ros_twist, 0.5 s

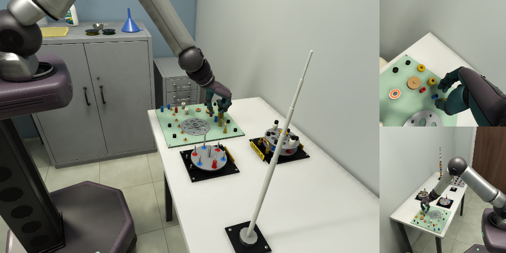R 610 -171 51, 0 0 -100, 98 -21 0, 21, tips 15 29 125, 23 65 126, 6 65 125, -10 40 66, -21 39 59. Base. Camera 151 -760 486, 42 71 -57, 87 -48 4

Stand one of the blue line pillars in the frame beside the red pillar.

twist: {linear: {x: 0.002, y: -0.002, z: -0.043}, angular: {x: -0.02, y: 0.01, z: 0.00}}
gripper: {position: 0.021}
thumb: {thumb_x: 0.000, thumb_y: 0.000, thumb_z: 0.000}
index: {index_x: 0.000, index_y: 0.000, index_z: 0.000}
middle: {middle_x: 0.000, middle_y: 0.000, middle_z: 0.000}
ring: {ring_x: 0.000, ring_y: 0.000, ring_z: 0.000}
little: {little_x: 0.000, little_y: 0.000, little_z: 0.000}
cmd_vel: {linear: {x: 0.000, y: 0.000}, angular: {z: 0.000}}
